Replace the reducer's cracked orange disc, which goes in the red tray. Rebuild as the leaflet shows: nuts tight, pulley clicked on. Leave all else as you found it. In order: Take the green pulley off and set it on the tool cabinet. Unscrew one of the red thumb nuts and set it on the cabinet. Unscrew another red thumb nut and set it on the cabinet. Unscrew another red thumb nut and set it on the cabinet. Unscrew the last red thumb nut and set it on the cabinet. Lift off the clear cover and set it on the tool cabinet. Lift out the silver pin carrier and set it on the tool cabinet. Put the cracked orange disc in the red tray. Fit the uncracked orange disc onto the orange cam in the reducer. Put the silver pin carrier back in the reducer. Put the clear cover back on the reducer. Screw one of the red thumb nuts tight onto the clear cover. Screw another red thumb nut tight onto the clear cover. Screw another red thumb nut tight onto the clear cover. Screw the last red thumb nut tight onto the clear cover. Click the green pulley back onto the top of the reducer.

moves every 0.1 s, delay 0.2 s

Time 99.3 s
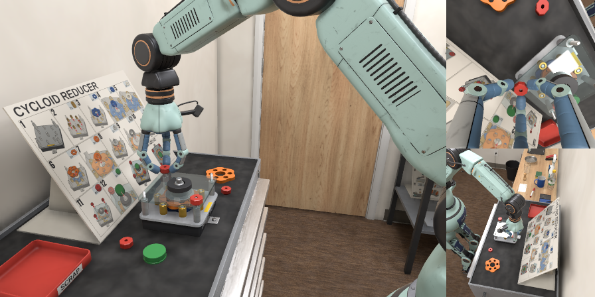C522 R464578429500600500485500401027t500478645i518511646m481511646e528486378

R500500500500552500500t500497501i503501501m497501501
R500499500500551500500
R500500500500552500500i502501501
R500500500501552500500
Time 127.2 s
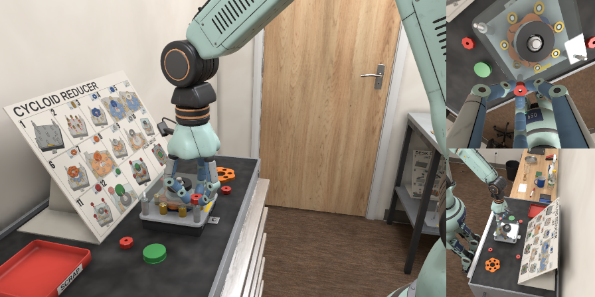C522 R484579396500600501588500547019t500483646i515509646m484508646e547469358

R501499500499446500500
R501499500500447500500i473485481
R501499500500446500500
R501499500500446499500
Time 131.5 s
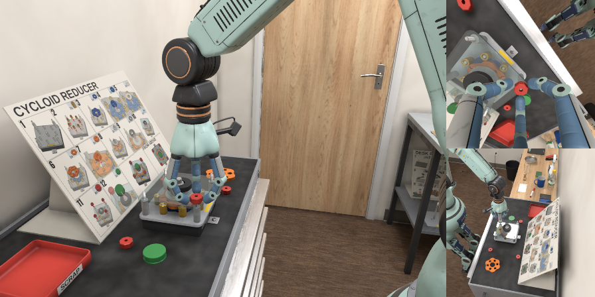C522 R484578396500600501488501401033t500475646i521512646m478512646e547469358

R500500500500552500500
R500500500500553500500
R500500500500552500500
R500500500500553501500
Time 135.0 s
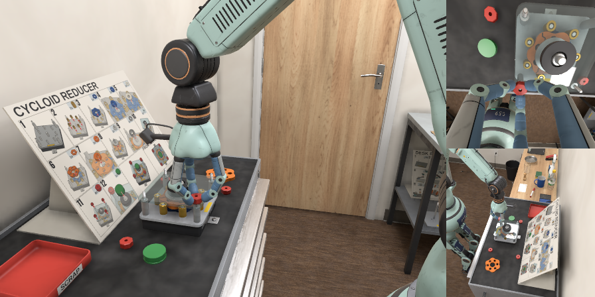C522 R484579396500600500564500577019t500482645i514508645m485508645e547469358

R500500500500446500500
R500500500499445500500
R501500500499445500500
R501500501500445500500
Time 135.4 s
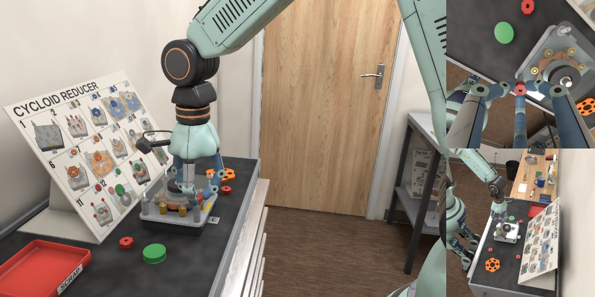C522 R484579396500600500486500599018t500482645i514509645m485508645e547469358

R500500500500444500500
R500499500500444499500
R500499500500445499500
R500500500499444500500
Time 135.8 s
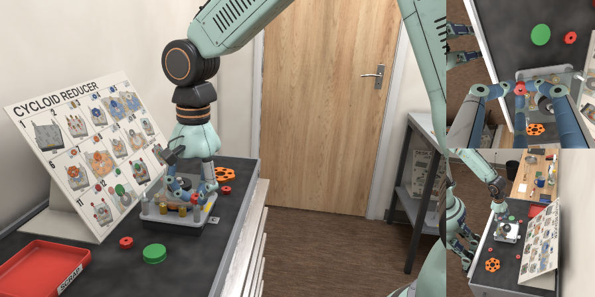C522 R484579396500600500424500565018t500482645i514509645m485507645e547469358

R501500500499444500500
R501499500500444500500i476483482m527488482
R500499500500445500500
R500500500500445500500
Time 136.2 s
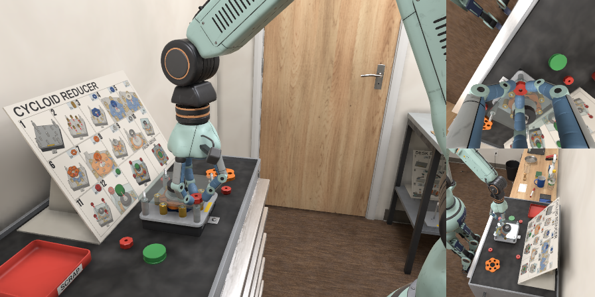C522 R484579396500600500403500478018t500482645i514510645m485507645e547469358

R500500500500445500500
R500500500500445500500
R500500500499445500500
R500500500499444499500
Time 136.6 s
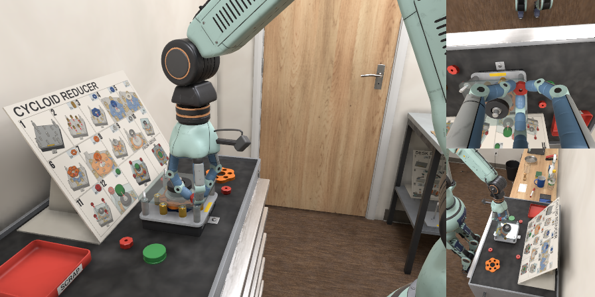C522 R484578396500600500450500413018t500482645i514509645m485508645e547469358

R500500500500445500500
R500500500500445500500i476483481m528488481
R501499500500445500500
R500496500500461500500
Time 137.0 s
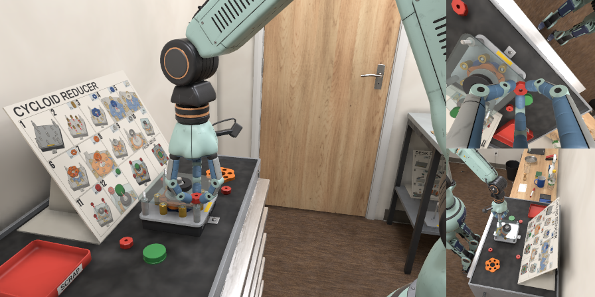C522 R484579396500600500521500402018t500482645i514509645m485508645e547469358

R500490501500488500500
R501485498500512500500
R501483492500526500500t500515492i478491487m518487488
R502492482500535500500t500514493i478495489m515484489
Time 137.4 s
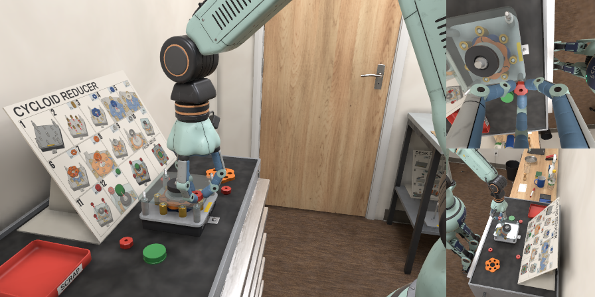C522 R484575396500600500553500415018t500483645i517504644m489513644e549468357

R503508470500542500500t500517491i474495486m517482486
R503524466500546500500t500519489i471493483m520480483
R502536472500547500500t500520488i471492482m522480481
R502542482500540500500
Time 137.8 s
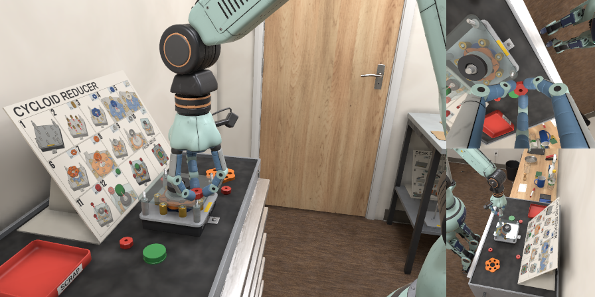C522 R485576386500600500505500400018t500483645i516505644m487512645e551467354

R501543489500529500500i473491483m525480481
R501536494500517500500
R501525497
R501513499m526480479
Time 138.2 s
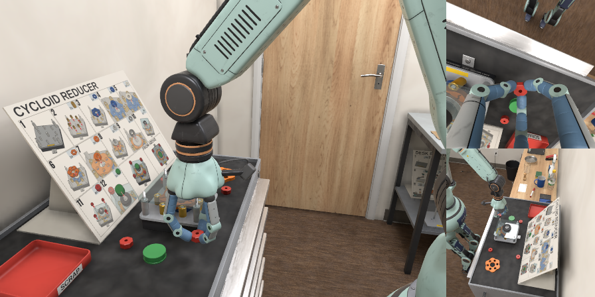C522 R486595379501600500453500412018t500484644i514507644m485510645e542470356

Rt500517491i477492487m524482482
Rt500514493i481495490m520484485
Rt500516492i478493488m523482483
R500501500500500500500t500518490i475491485m526481480
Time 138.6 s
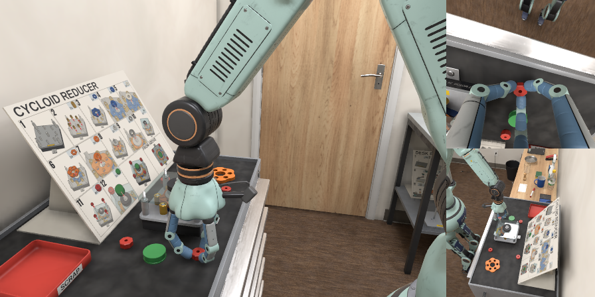C522 R486598379500600500452500412018t500483644i514508644m484510645e540471356

Rt500510496i487495494m514490492
Rt500500499i500500501m501500500
R499500501t500498500i502501500m498501500
Rt500496500i503502500m497502500
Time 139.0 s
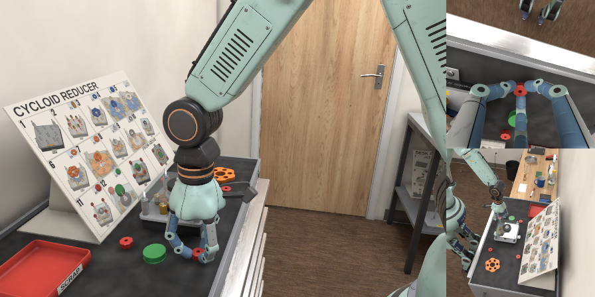C522 R486598379500600500452500412019t500483645i514508645m484510645e540471356

Rt500489501i510507500m491505500
R500500500t500479501i520512500m482510500
Rt500483501i517510501m485508501
Ri511506501
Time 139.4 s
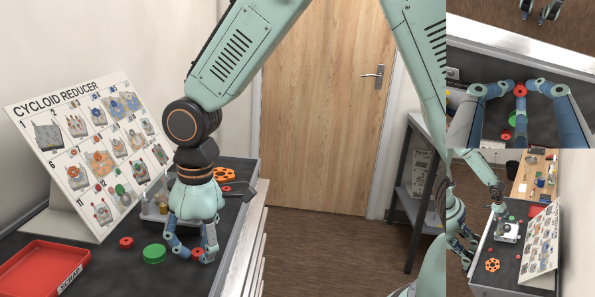C522 R486598379500600500452500412041t500471646i523514645m475515646e540471356

hold
hold
hold
hold
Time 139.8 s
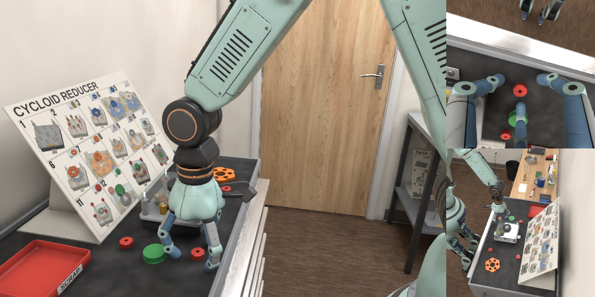C522 R486598379500600500452500412063t500461646i534520646m466520646e540471356

R500499500m500499500
hold
R500493500
R500483500
R499471502500501500500
R498460506
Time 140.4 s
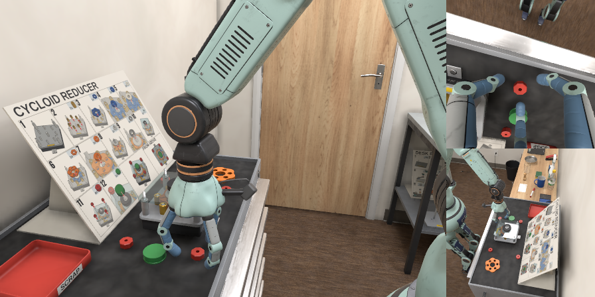C522 R486594379500600500452500412063t500461646i534520646m466520646e543470355

R497458510500502500500
R495463513500503500500
R493473518500504499500
R491484524500505499500
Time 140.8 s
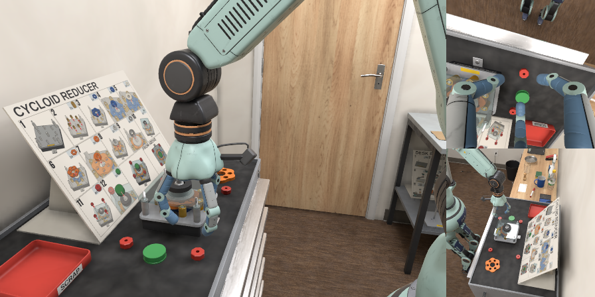C522 R484577382499600500449500414063t500461646i534520646m466519646e551466353

R488491532500507500500
R485494540500509500500
R484497545500510500500
R484500546500511500500
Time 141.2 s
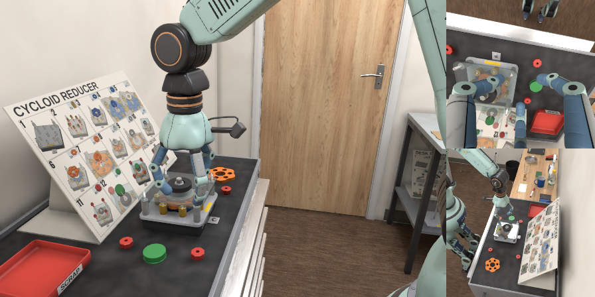C522 R479572398500600500439500421063t500461646i534520646m466519646e547469358

R487507537501509500500
R492516523501505500500
R496519510
R498516503501501501500
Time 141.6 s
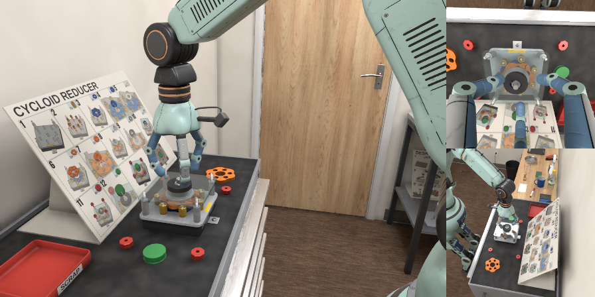C522 R474576412501600500431500428063t500461646i534520646m466519646e539475367

R500510500
hold
R500501500
hold
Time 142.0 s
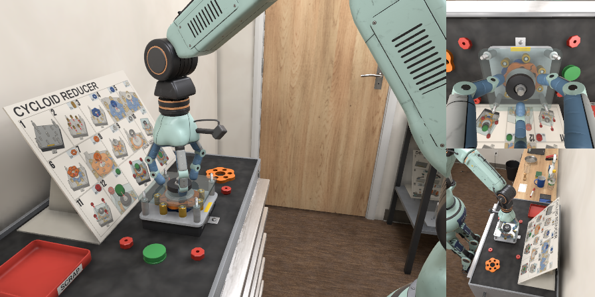C522 R474580413500600500431500428063t500461646i534520646m466519646e537476368

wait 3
R500501500
hold
hold
Rt500505500i496498500m504498500
Rt500509500
Rt500504500
Rt500504500i496498500m504498500
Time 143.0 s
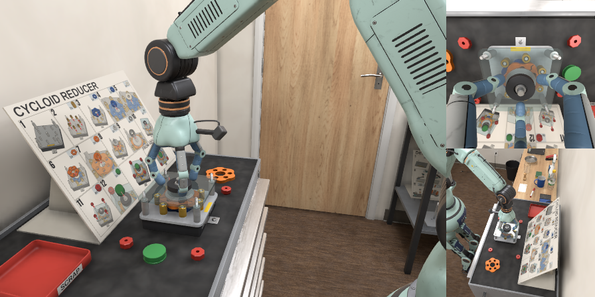C522 R474580413500600500431500428055t500466646i531518646m468518646e537476368

Rt500498500m504498500
Ri497498500
Ri497498500m504498500
Rt500506499i494496499m506497499
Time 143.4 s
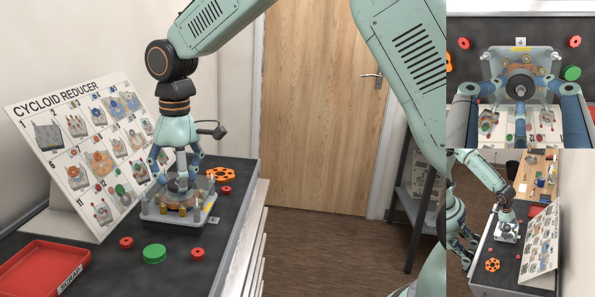C522 R474580412500600500431500428051t500465646i528516646m471516646e537476368

Rt500517495i481489493m518490493
Rt500526490i471483484m529483484
Rt500527489i469482482m531482482
hold
R500499500m529482483
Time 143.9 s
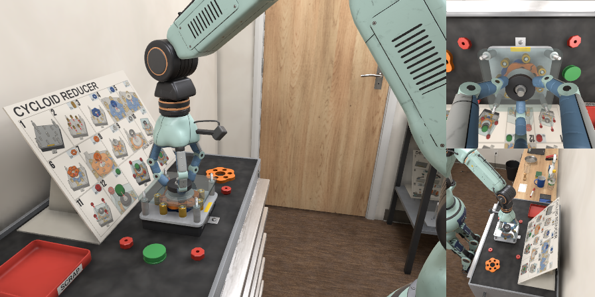C522 R474580412500600500431500428045t500469646i526516646m474516645e537476368

R500495500t500525489
R500491500
R500488500
R500486499
R499480496
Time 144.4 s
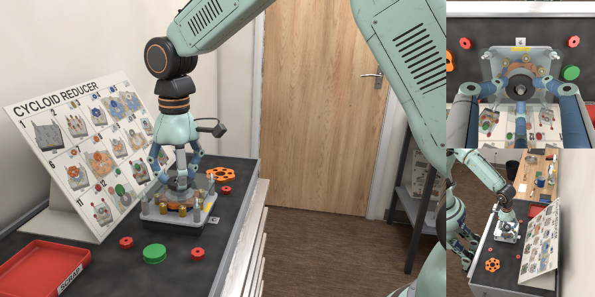C522 R474577412500600500431500428045t500469646i526516646m474516645e538475367

R497477490
R494482474
R490491459
R488497449i471480483
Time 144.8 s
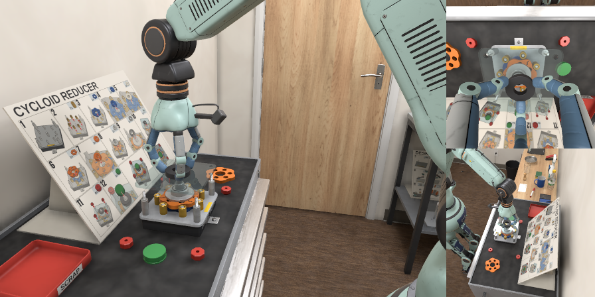C522 R473569409500600501431500428045t500469646i525516646m474515645e541473363

R487501446499499500500
R487507447
R488514450500499500500
R488522451
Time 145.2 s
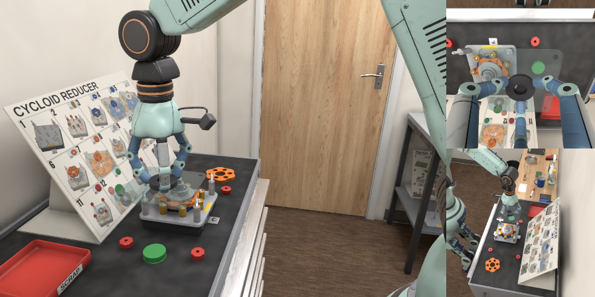C522 R467569385500600500431500427045t500469646i526516646m474515645e541471356

R489527453
R489530455
R490533457
R492534467
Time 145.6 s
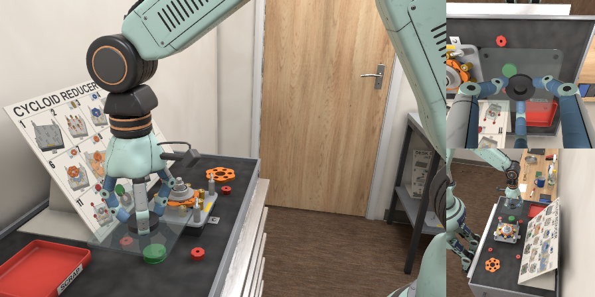C522 R462581364500600501432501427045t500469646i526516646m474515645e535473350

R495534477
R497528488
R499518496
R500509500
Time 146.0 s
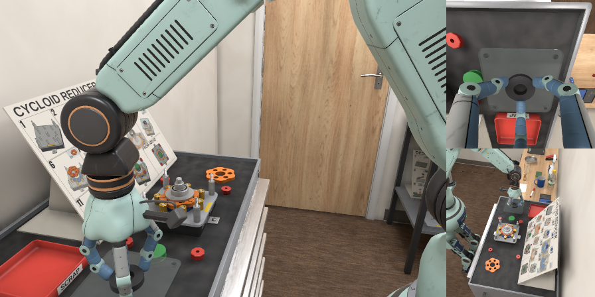C522 R459594353500600501432501427045t500469646i526516646m474515645e527478347

Ri472479483
hold
hold
R500500500500499500500t500513495i484489493m516491493
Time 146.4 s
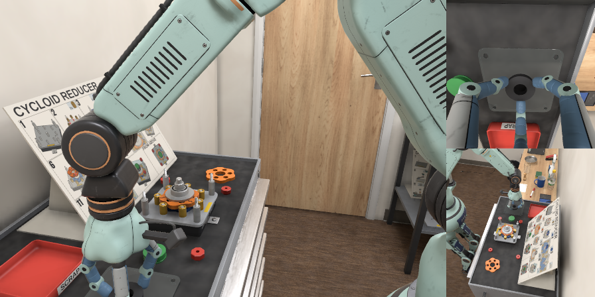C522 R459597353500600500432500427045t500469646i526516646m474515645e526479347

Rt500501500i499500500m500499500
R500499500t500498500i501501500m498501500
Rt500496500i503502500m497502500
Rt500496500i503502500m497502500
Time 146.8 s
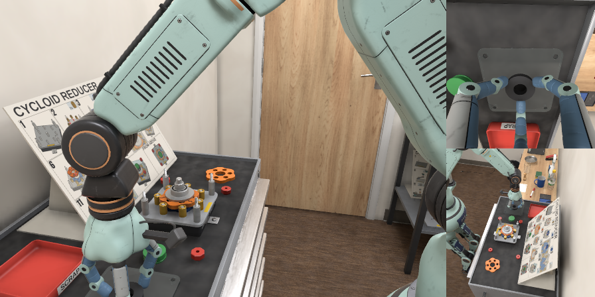C522 R459597353500600500432500427049t500467646i527517646m473516646e526479347

hold
Rt500499500i503501500m497501500
Rt500499500i503501500m497501500
hold
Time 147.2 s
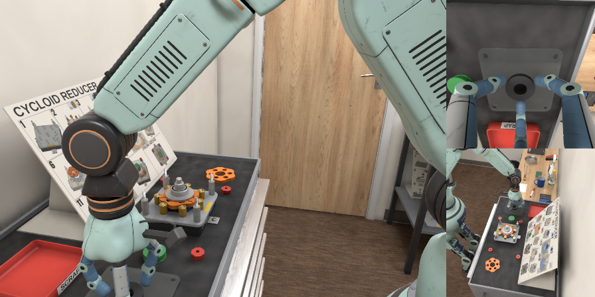C522 R459597353500600500432500426058t500463646i532519646m468518646e526479347

Rm498501501
Ri501500501
R500499500t500499501
R500493501
R501483503
R503477512
R506474526
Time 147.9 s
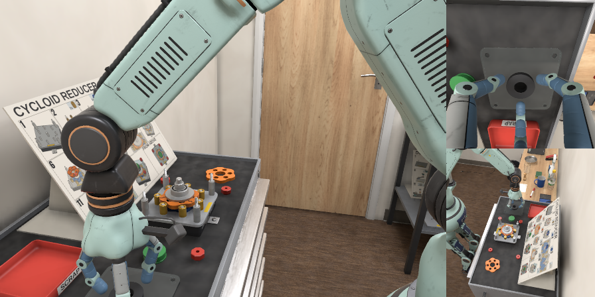C522 R459592354500600500432500426061t500461647i533519647m467519647e528477348

R509477538500501500500
R510480544
R511482545
R511483545
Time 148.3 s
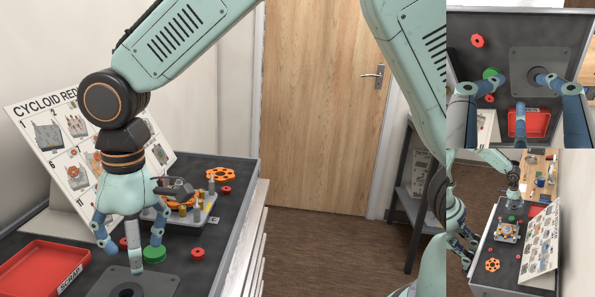C522 R463582370499600500432500427061t500461647i533519647m467519647e535474352

R511483545
R510484545500501499500
R511484545
R510484544
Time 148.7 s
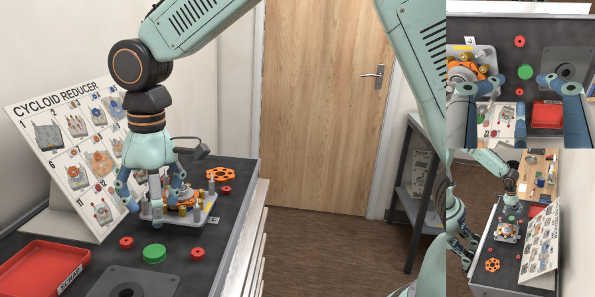C522 R468575390500600499431500428061t500461647i533519647m467519647e539472358

R509488540
R509496535
R507502529
R505504524
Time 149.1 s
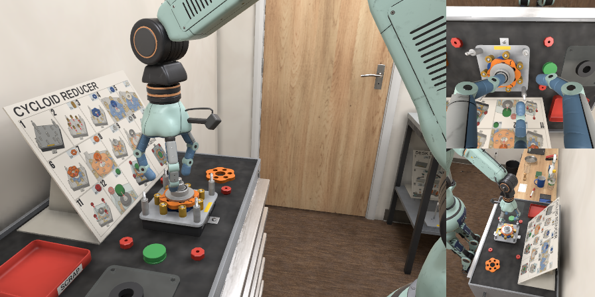C522 R473571407500600499431500428061t500461647i533519647m467519647e540473364

R504504516
R502502507
hold
hold
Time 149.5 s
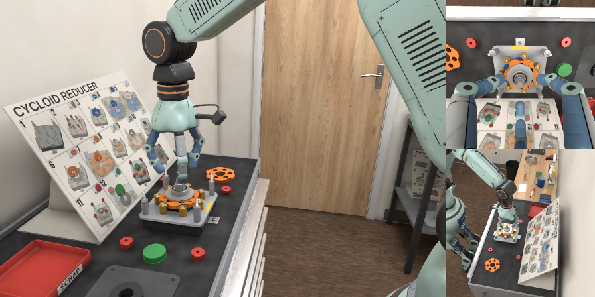C522 R474572413500600500431500428061t500461647i533519647m467519647e539475367

hold
hold
R500503500500501501500t500513500i489494500m510494500
R500505499
R500506499t500512500i490494500m511494500
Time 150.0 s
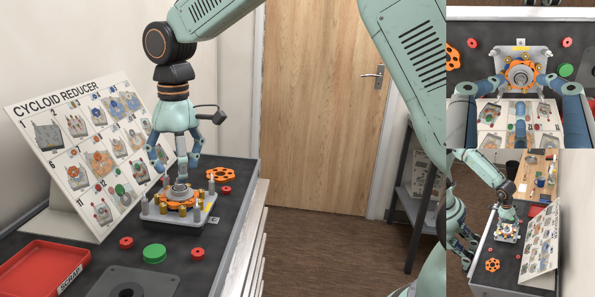C522 R474573413500600500431500428060t500462647i533519647m467519647e539475367

R500507500t500508497i491494496m509495497
R500507500t500502500i498498500m503498500
R500507500
R500506500t500498501
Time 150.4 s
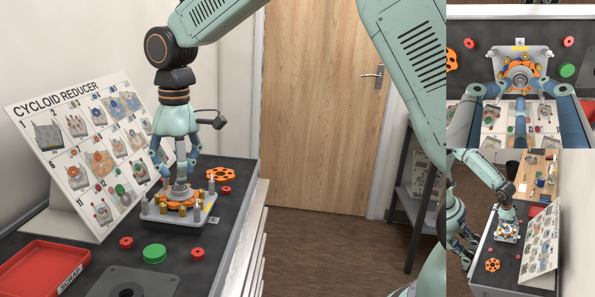C522 R474575412500600500430500428031t500477646i520511645m479512646e538475367

R500506500
R500507500
R499507500
R500505500
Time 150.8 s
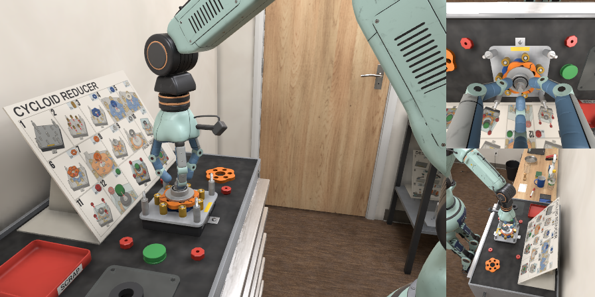C522 R474579412500600500430500428033t500475647i522512647m479512647e537476368

hold
R500500500
hold
Rt500506500i494497500m506497500
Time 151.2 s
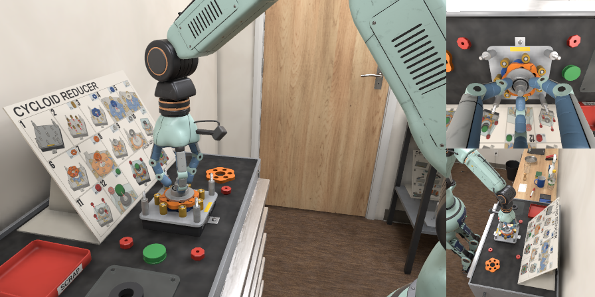C522 R474580412500600500430500428033t500475647i522512647m479512647e537476368

Rt500512500i489494500m511494500
Rt500510500i492496500m508495500
Rt500506498i491495496m508495496
Rt500505496i491495494m507496495
Rt500509496i487492493m511494494
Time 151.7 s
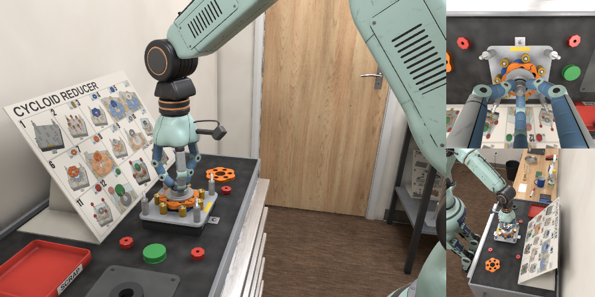C522 R474580412500600500430500428019t500483648i516509648m485508648e537476368

Rt500510496m511493495
R500499500t500511496i489493495m512493494
R500498500t500511495i488493494m513492493
R500496500t500512494i487492493m514491492
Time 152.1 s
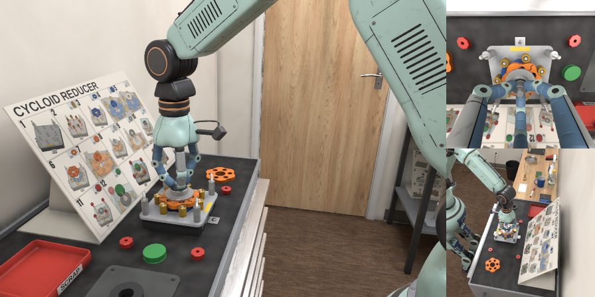C522 R474580412500600500430500428015t500484647i513508646m487508646e537476368

R500495500t500513494i486491492m515490491
Rt500514494i485491492m516489491
Rt500514493i484490491m517489490
Rt500515492i483490490m518488489
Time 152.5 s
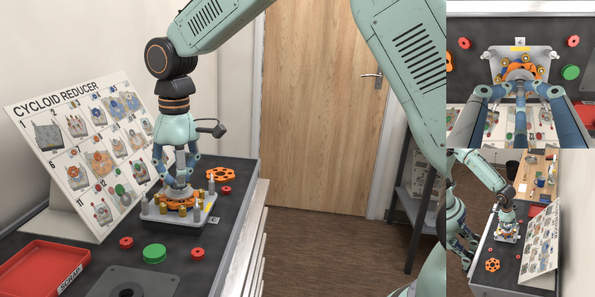C522 R474579412500600500430500428014t500485646i512508646m487508646e537476368

Rt500516492i482489489m519487488
R500499500
R500495500
R500489500
